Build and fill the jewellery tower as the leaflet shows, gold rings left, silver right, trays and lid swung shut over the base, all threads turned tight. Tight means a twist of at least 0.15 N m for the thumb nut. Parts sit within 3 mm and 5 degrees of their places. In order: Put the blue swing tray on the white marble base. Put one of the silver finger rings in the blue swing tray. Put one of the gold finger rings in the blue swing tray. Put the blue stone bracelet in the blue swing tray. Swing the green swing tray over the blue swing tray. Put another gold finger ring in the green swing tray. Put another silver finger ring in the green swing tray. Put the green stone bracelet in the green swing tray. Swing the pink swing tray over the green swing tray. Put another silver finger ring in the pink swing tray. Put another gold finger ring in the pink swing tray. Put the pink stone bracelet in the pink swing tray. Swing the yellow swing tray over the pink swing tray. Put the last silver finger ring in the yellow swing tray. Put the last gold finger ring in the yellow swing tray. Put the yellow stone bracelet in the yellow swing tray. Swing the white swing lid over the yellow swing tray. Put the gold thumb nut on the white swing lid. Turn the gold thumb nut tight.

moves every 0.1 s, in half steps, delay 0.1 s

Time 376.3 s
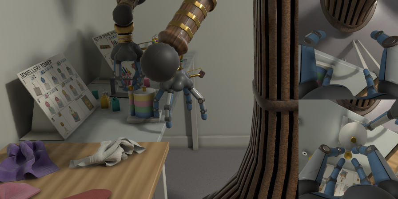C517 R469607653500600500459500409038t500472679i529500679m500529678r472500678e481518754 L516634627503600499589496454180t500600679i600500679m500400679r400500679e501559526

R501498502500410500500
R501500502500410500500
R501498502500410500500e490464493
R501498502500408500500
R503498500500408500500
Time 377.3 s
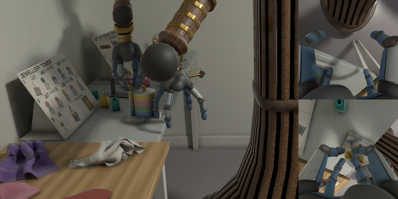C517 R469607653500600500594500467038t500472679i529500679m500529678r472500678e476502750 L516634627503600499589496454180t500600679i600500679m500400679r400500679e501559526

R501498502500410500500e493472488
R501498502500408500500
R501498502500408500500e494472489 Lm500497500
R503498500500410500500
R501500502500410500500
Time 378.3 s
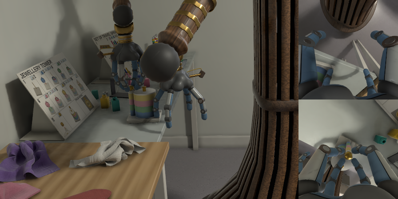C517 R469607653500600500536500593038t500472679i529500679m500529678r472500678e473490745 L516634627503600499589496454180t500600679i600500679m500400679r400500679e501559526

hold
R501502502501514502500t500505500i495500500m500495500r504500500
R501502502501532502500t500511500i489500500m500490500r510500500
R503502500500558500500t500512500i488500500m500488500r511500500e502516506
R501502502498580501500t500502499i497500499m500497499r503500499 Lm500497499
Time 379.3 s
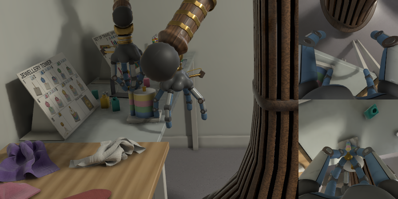C517 R469608653500600500597500525020t500480678i520500678m500520677r480499677e475497749 L516634627504600499589496454180t500600679i600500679m500400678r400500679e501559526

R503500500500592500500
R503500500500592500500
R503500500500592500500e508532507
R503500500500592500500 Lm500498500
R503500500500594500500
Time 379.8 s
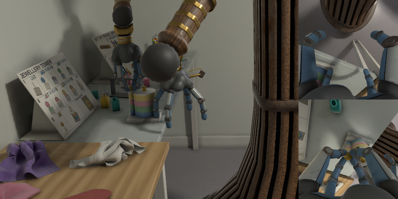C517 R469608653500600500581500442020t500480678i520500677m500520677r480499677e477505751 L516634627504600499589496454180t500600679i600500679m500400678r400500679e501559526

R503500500500594500500e510534510
R503500500500592500500 Lm500497501
R503500500500592500500
R503500500500592500500e511536504
R503500500500592500500i486500493
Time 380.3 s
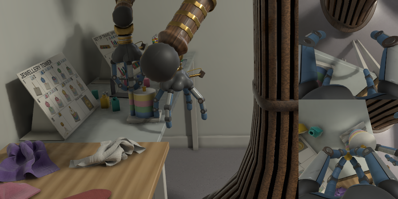C517 R469608653500600500507500400020t500480678i520500677m500520677r480499677e480515754 L516634627504600499589496454180t500600679i600500679m500400679r400500679e501559526

R500500500500592500500
R501500502500592500500e515540503 Lm501497499
R503500500500592500500
R501500502500592500500e517544499
R501500502500594500500
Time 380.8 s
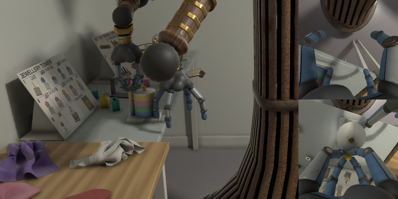C517 R469608653500600500422500438020t500481678i520500678m500520677r480499677e485528755 L516634627503600499589496454180t500600679i600500679m500400679r400500679e501559525

R503500500501594502500e517542499
R503500500501592502500
R501500502500592500500e520544497
R501500502498592501500
R501500502501592502500i486499492m501486493
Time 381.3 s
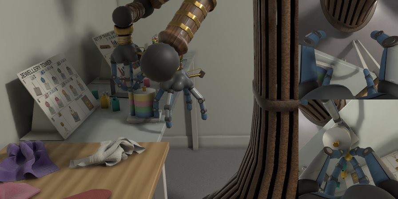C517 R469608653501600500402501521020t500480678i520500678m500520677r480499677e491541755 L516634627503600499589496454180t500600679i600500679m500400679r400500679e501559525

R501500502501592502500e524548489 Lm500497499
R501500502500592500500
R501500502500592500500e526548488
R503500500501584502500
R503500500501568502500
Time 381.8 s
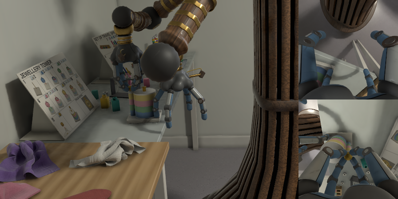C517 R469608653501600500446501584020t500480678i520499678m501520677r480499677e497552752 L516634627504600499589496454180t500600679i600500679m500400678r400500679e501559526

R501500502500540500500e511520492
hold
Lm500498500
hold
Rt500508496i489500495m500490495r511499495
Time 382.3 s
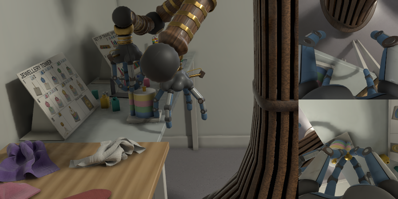C517 R469608653500600500476500597020t500480678i520499678m501520677r480499677e499557750 L516634627504600499589496454180t500600679i600500679m500400678r400500679e501560526

Rt500503498i496500498m500496498r504500498 Lm500498501
R501500502500494500500t500499500i501500500m500501500r499500500 L500508500
R501500502500478500500t500499500i501500500m500501500r499500500
R501498502500462500500t500498500i502500500m500502500r498500500 L502508499495500494500
R501496502500438500500t500498500i502500500m500502500r498501500e477460513
R503492500498418501500t500496500i504500500m500504500r496501500
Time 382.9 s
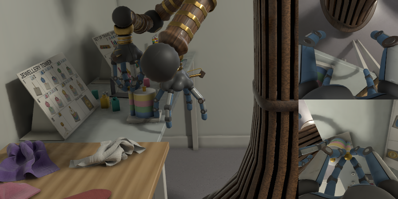C517 R469608653500600500456500590025t500478678i522499678m500522678r478499678e498555751 L516634627503600499589497454180t500600679i600500679m500400679r400500679e501560525

R503494500498410501500r497500500e471446515
R503498500500410500500
R501498502500408500500t500498500i502500500m500502500r498500500
R501498502499408498500i502500501m500502501r498500501e476448508 Lm500498499
R501498502499410498500t500498501i502501501m500502501r498501501
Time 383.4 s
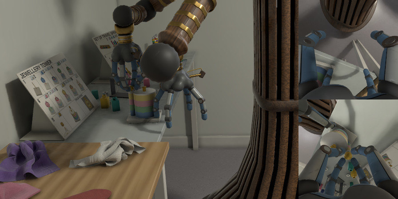C517 R469608653500600500401500516033t500473678i526499678m500526678r474499678e489538755 L516634627503600499589496454180t500600679i600500679m500400679r400500679e501559525

R501498502500410500500m500502501
R503498500500408500500r499500500e481454505 L500508500
R501498502500408500500i501500500r499500500
R501498502500410500500
R501500502500410500500e483458498
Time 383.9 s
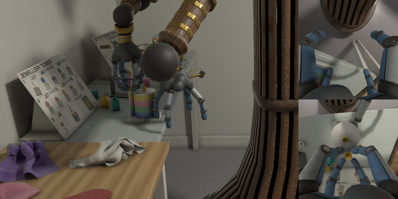C517 R469607653499600500418500442036t500472679i528500679m500528679r472500679e485528755 L516634627503600499589496454180t500600679i600500679m500400678r400500679e501559526

R501498502499408498500
R501498502499408498500 Lm500499501
R501498502500410500500e485458494
R503498500500410500500
R502498499500408500500
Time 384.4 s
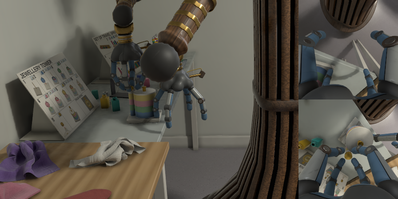C517 R469607653500600500491500400036t500472679i528500679m500528679r472500679e481517754 L516634627503600499589496454180t500600679i600500679m500400679r400500679e501559526

R500500500500408500500e488466491
R501500502500410500500
R501498502500410500500
R501498502500408500500e490466490
R503498500500408500500
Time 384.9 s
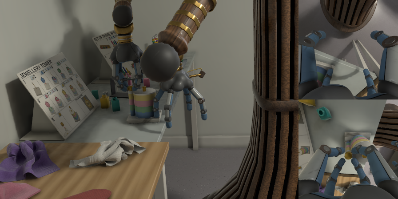C517 R469607653500600500571500429036t500472679i528500679m500528679r472500679e478508752 L516634627503600499589497454180t500600679i600500679m500400679r400500679e501559526

R501498502500410500500
R502500503500410500500e493470490
R501500502500410500500
R501498502500408500500
R501498502500408500500e495474494
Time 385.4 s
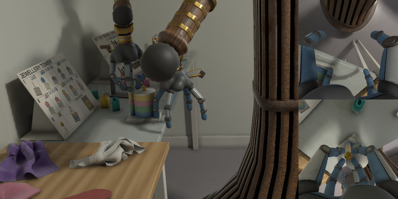C517 R469607653500600500599500517036t500472679i528500679m500528679r472500679e475498749 L516634627503600499589497454180t500600679i600500679m500400679r400500679e501559525

R501498502500410500500
R501498502500410500500e494472489
R504500502499410498500
R503500500499418498500
R501498502500432500500e497484492 Lm499499500
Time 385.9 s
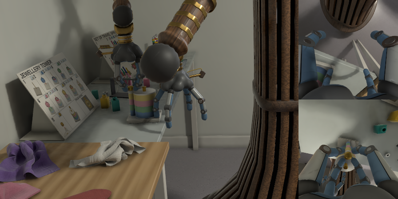C517 R469608653500600500553500585036t500472679i528500679m500528679r472500679e474492746 L516634627503600499589497454180t500600679i600500679m500400679r400500679e501560525

R501498502498460501500
hold
hold
hold
R501500502500514500500t500503500i497500500m500497500r502500500
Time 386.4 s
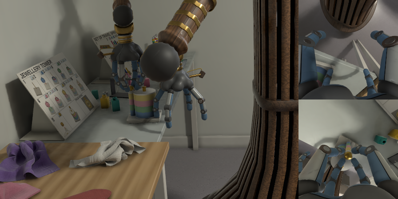C517 R469607653500600500537500593036t500472679i528500679m500528679r472500679e474490746 L516634627503600499588497454180t500600679i600500679m500400679r400500679e501559526

R501502502500532500500t500509500i491500500m500492500r508500500
R501504502500558500500t500512500i488500500m500488500r511500500e501516502
R501504502500580500500t500502499i496500499m500497499r503500499
R503502500500590500500t500505496i492500495m500492495r507500495
R503504500500592500500t500509494i486500491m500486491r513500492e504528509 Lm500499500
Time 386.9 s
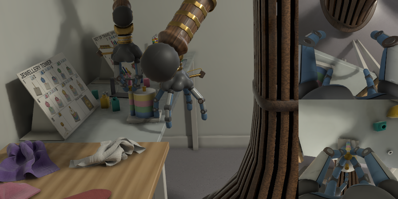C517 R469608653500600500577500564023t500479679i521500679m500522679r478500679e474493747 L516634627503600499588497453180t500600679i600500679m500400679r400500679e501559525

R501502502500592500500t500512494i484500491m499483491r516500492
R501500502500592500500
R503500500500592500500e506528508
R503500500500592500500m500484492
R503500500500592500500
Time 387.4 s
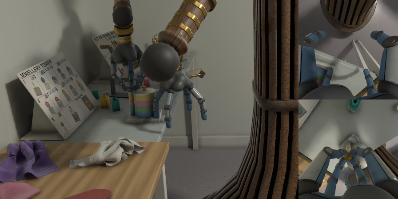C517 R469608653500600500598500481020t500480678i520500678m500520678r480500678e476501750 L516634627503600499589496454180t500600679i600500679m500400679r400500679e501559526

R501500502500592500500e508532507
R500500500500592500500
R500500500500592500500
R501500502500592500500e509532506
R501500502500592500500
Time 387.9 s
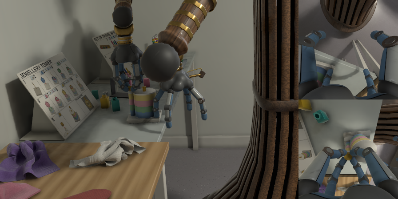C517 R469609653500600500548500413020t500480678i520500678m500520678r480500678e478510753 L516634627503600499589496454180t500600679i600500679m500400679r400500679e501559526

R500500500500592500500
R500500500500592500500e512538506
R501500502500592500500
R501500502500592500500e513538500
R501500502500594500500
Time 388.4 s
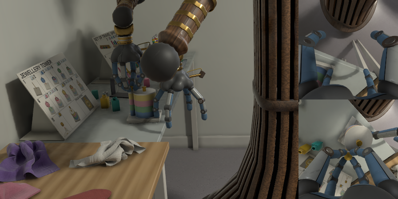C517 R469609653500600500464500407020t500480678i520500678m500520678r480500678e482520755 L516634627503600499589496454180t500600679i600500679m500400679r400500679e501559526

R500500500500592500500
R501500502500592500500e516542498
R501500502501592502500
R501500502501592502500e518542497
R501500502500592500500
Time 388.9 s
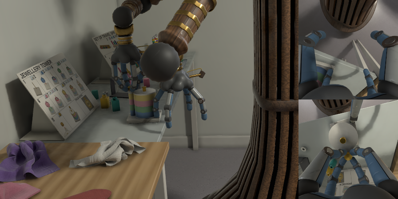C517 R469609653500600500405500468020t500480678i520500678m500520678r480500678e486531755 L516634627503600499589496454180t500600679i600500679m500400679r400500679e501559526

R501500502500592500500e522548496 Lm499499501
R501500502500592500500
R501500502500592500500e522546493
R501500502501592502500
R501500502501592502500
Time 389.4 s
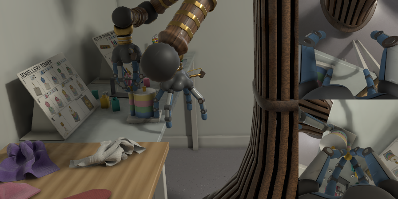C517 R469609653501600500415501553020t500480678i520500678m500520678r480500678e492545754 L516634627503600499588497454180t500600679i600500679m500400679r400500679e501559525

R503500500498592501500e529550485
R503500500500582500500
R501500502501568502500
R501500502501540502500 Lm500499500
R503500500501514502500
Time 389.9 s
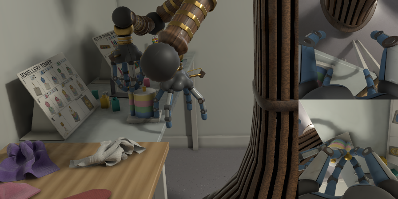C517 R469609653500600500473500596020t500480678i520500678m501520678r480500678e500558750 L516634627503600499588497454180t500600679i600500679m500400679r400500679e501559525

hold
hold
R501500502500496500500t500508495i489499494m500488493r510499494
R501500502500492500500t500503499i496500498m500496498r504500498e494490505
R501498502500480500500t500499500i501500500m500501500r499500500e489482508 Lm500499499
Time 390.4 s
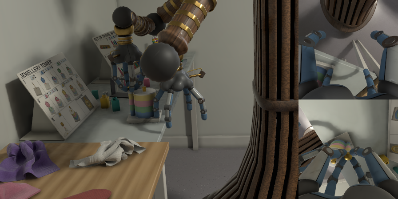C517 R469609653500600500474500596020t500480678i520500678m500520678r480500678e500559750 L516634627503600499588497454180t500600679i600500679m500400679r400500679e501559525

R501496502500464500500t500499500i501500500m500501500r499501500
R501496502500440500500t500498500i502500500m501502500r499501500
R501494502500420500500t500498500i502500500m501502500r498501500e472450516
R503494500499410498500t500495500i505500500m500506500r495500500 Lm500499501
R503496500499410498500t500495500i505500500r494500500e473448513
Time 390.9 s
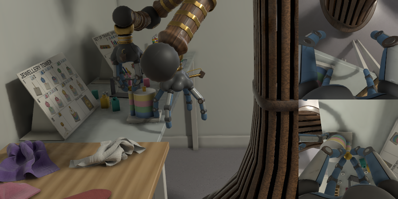C517 R469608653500600501429499570027t500476679i523500678m501523678r477500678e495550752 L516634627503600498588496454180t500600679i600500679m500400678r400500679e501559526

R501498502499410498500r496500501
R501498502500410500500m500502501e476450511
R501498502500410500500
R501498502499410498500i501500500m500501500e479454506
R501500502499410498500
